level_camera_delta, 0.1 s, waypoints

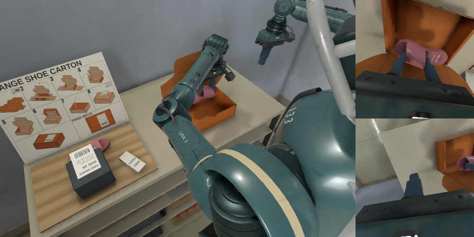R 320 501 766, -15 98 -9, -85 -18 -49, 0. L 90 565 690, -11 98 18, -86 0 -51, 45. Base. Camera 696, -3 73 68, 100 4 0

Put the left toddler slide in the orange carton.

R500500500501500499500 L500525500500500500498 B500500500
